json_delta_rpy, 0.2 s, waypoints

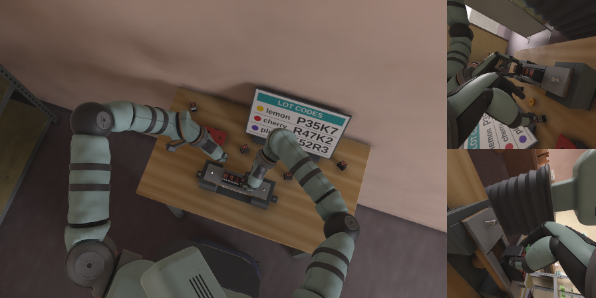R 388 -19 971, -5 47 -88, -100 -1 5, 8, tips 13 25 105, 13 53 105, 6 37 53. L 445 84 989, 28 -13 -95, 36 93 -2, 19, tips 13 -17 104, 13 -62 105, 5 -37 62. Base. Camera 101 -62 2256, 27 10 -96, 32 -95 -1

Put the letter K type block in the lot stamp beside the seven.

{"right": {"position": {"x": -0.2, "y": 0.0, "z": 0.6}, "rotation": {"roll": -0.1, "pitch": -0.1, "yaw": -0.2}, "grip": 0.00, "thumb": {"thumb_x": 1.4, "thumb_y": 15.1, "thumb_z": -5.0}, "index": {"index_x": 2.7, "index_y": -16.4, "index_z": -5.7}, "middle": {"middle_x": 0.0, "middle_y": 0.0, "middle_z": -0.1}}, "left": {"position": {"x": 7.6, "y": 10.3, "z": -3.8}, "rotation": {"roll": 0.7, "pitch": 1.2, "yaw": 9.0}, "thumb": {"thumb_x": 0.1, "thumb_y": 0.3, "thumb_z": 0.0}, "middle": {"middle_x": 0.0, "middle_y": 0.8, "middle_z": -0.7}}, "base": {"forward": 0.0, "left": 0.3, "turn_left": 0.0}}
